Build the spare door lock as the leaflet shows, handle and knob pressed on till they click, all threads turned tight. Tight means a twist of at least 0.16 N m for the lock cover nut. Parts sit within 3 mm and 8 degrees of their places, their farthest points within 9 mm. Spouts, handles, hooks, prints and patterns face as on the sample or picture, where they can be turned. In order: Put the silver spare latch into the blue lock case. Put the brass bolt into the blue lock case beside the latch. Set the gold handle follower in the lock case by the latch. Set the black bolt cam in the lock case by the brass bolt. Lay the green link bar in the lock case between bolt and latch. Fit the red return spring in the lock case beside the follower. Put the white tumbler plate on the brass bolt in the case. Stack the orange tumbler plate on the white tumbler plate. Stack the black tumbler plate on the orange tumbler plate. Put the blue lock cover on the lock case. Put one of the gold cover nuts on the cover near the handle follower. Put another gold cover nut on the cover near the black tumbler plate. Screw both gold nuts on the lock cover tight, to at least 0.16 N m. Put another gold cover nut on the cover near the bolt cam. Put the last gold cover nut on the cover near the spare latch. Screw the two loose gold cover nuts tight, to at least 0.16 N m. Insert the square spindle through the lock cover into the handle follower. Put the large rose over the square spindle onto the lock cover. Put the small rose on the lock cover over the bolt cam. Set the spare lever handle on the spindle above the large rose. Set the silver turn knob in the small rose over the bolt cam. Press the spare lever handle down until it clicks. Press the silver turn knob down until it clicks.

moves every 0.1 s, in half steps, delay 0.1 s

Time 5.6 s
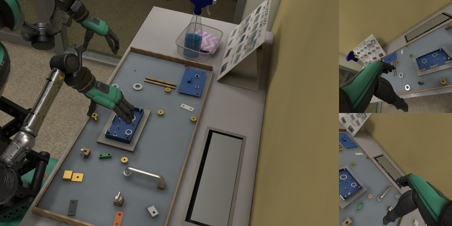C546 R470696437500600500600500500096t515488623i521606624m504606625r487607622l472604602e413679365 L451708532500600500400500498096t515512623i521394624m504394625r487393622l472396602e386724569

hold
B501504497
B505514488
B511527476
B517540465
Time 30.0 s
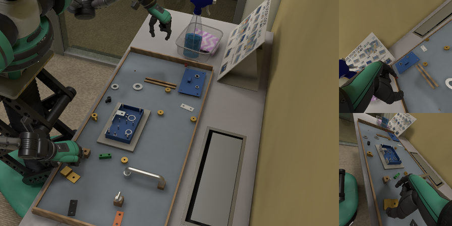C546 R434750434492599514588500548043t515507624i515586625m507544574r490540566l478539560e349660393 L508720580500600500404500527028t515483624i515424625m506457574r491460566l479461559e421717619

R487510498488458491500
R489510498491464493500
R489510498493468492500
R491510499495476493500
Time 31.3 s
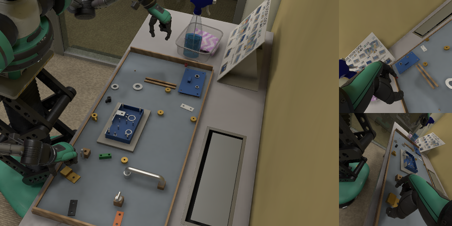C546 R429756432499600500554500584042t515508624i515586625m507544574r490540566l478539560e351664392 L508720580500600500404500527028t515483624i515424625m506457574r491460566l479461559e421717619

R500524500i500495500
R500524500499500498500t500504500i500495500
R500520500t500503500i500495500
R500514500t500503500i500495500
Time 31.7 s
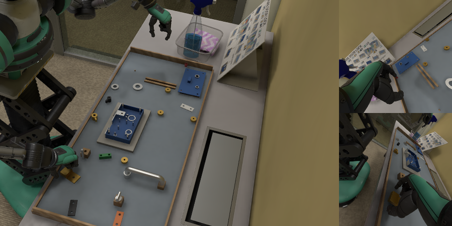C546 R429761432499600500554501584035t515512624i515580625m507544574r490540566l478539560e353666392 L508720580500600500404500527028t515483624i515424625m506457574r491460566l479461559e421717619

Rt500503500i500495500
Rt500504500i500495500
Rt500504500i500495500
Rt500504500i500495500
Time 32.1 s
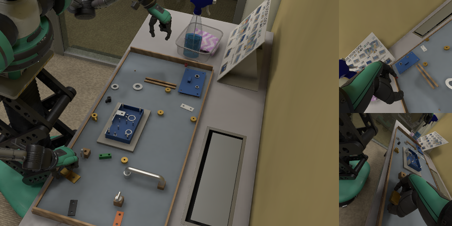C546 R429762432500600499554501584027t515517624i515573625m507544574r490540566l478539560e354667391 L508720580500600500404500527028t515483624i515424625m506457574r491460566l479461559e421717619

Rt500504500i500495500
Rt500504500i500495500
Rt500504500i500501500
Rt500505500i500502500
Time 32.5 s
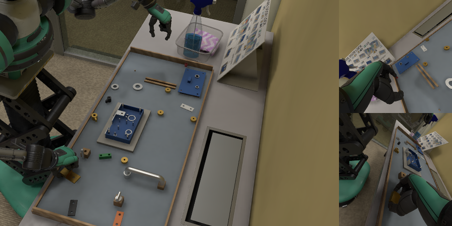C546 R429762432500600499554501584020t515522624i515569626m507544574r490540566l478539560e354667391 L508720580500600500404500527028t515483624i515424625m506457574r491460566l479461559e421717619

Rt500505500
Rt500501500i500498500
Rt501512497i502485497m500500498r500500499l501500499
Rt502524492i503473491m500500497r500500497l501500497
